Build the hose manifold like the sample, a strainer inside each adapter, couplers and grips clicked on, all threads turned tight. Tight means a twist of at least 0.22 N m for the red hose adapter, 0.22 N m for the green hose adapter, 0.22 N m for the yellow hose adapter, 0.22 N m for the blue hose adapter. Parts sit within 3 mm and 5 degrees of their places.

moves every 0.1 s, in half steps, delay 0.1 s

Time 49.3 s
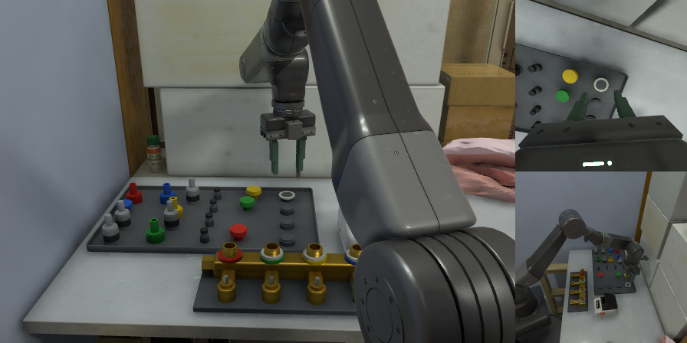C524 R515603487500600500595500530047e518496408

hold
hold
R500520498
R500542498
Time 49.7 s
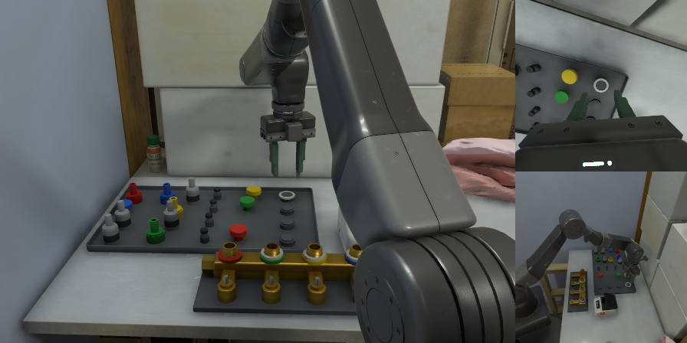C524 R514604487500600500595500530047e518496408

R502554498
R502552500
R500540498
R500526498
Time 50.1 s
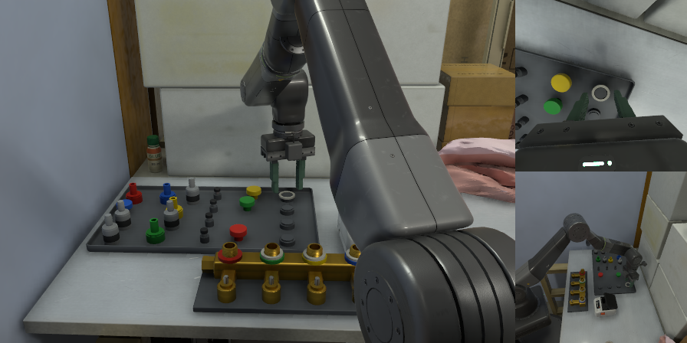C524 R515616487500600500595500530047e517501412

R500512498
hold
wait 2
R500498498500500500460
R500498498500500500460
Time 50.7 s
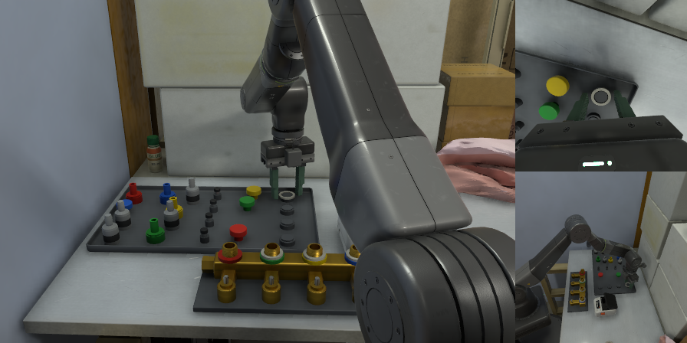C524 R515618487500600500595500530047e517503413

R500498498500500500460
hold
R502498498500500500490
R502498498500500500490
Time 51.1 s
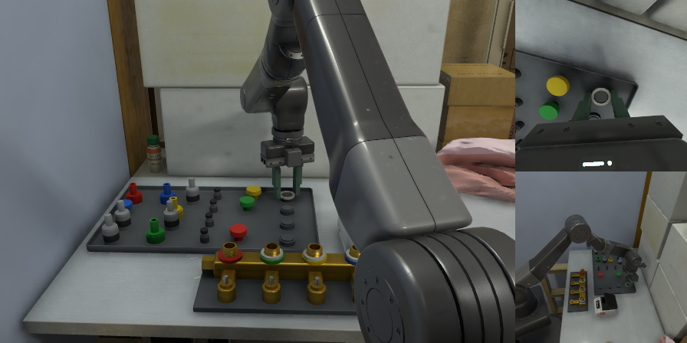C524 R514618487500600500595500530035e516503413

R500492498500500500490
R500482498
R500468500
R500456500
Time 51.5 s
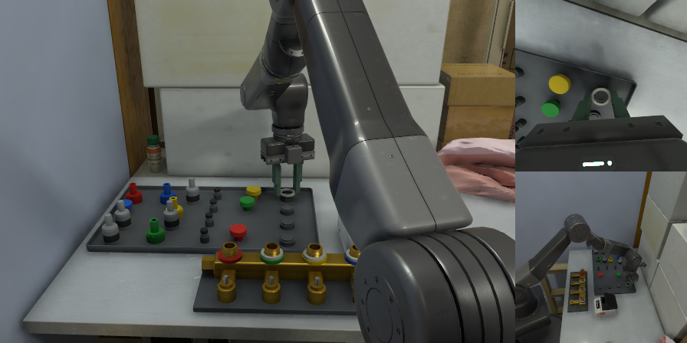C524 R515616487500600500595500530035e517502412

R499436494
R496414487
R489406469
R481414446
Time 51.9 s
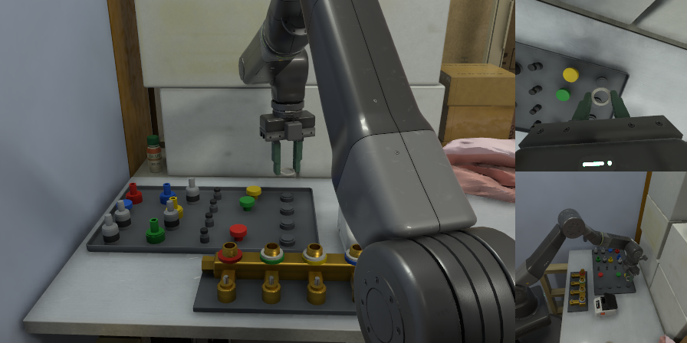C524 R514600485500600500595500530035e518495407

R473432427
R467454414
R463474405
R462490399
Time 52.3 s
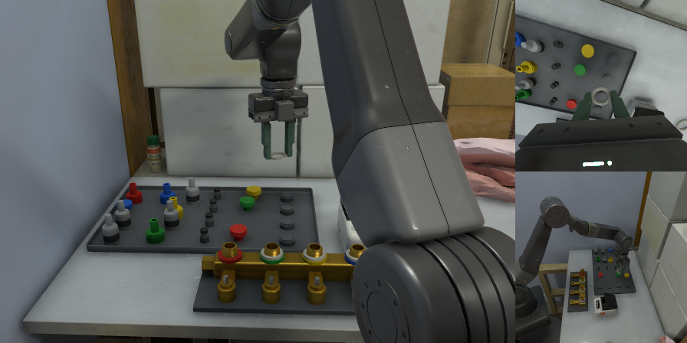C524 R508587469500600501595500530035e517482392

R462498399
R463504401
R463506401500498500500
R462508399
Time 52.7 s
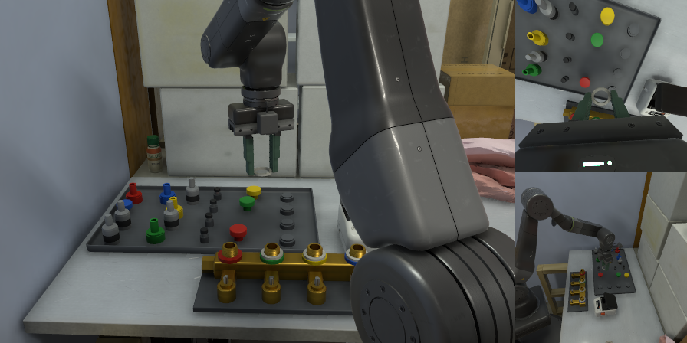C524 R499588447500600501595500530035e516473377

R464512399
R465518403
R466526406
R469538412
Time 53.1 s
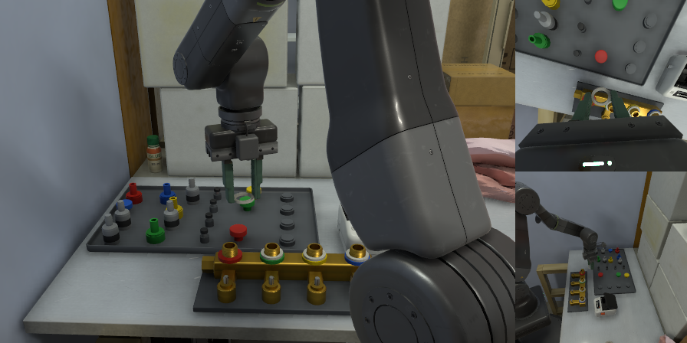C524 R491591425500600501595499531035e514468364

R476546433
R488548464
R496536487
R499516496
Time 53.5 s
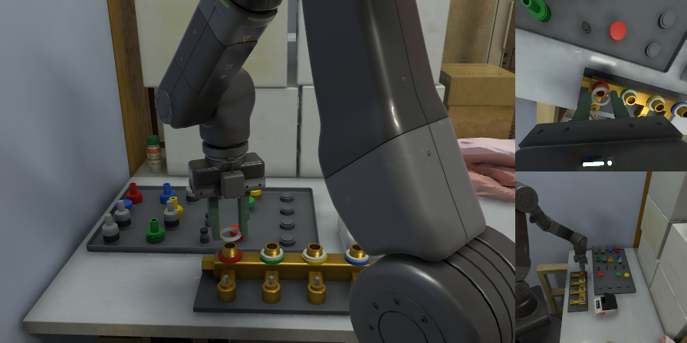C524 R487601413500600500595500531035e509468362

hold
hold
R502504500
R502510500
R500512500
